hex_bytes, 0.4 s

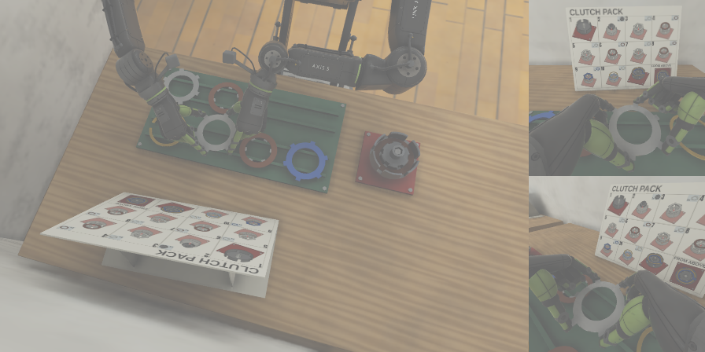R -187 820 380, 58 82 3, 7 -1 -100, 67, tips 12 -9 124, 14 102 125, 6 44 66, -10 41 59, -21 41 54. L -118 822 385, -57 82 -5, -7 1 100, 67, tips 12 9 124, 13 -102 125, 6 -44 67, -10 -41 60, -22 -40 54. Base. Camera 881, -3 95 30, 100 3 0

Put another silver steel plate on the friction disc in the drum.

A2C8507AB80080080076E8008008008008008008008008008008008008008008007907A75D8800800800761800800800800800800800800800800800800800800800800800800
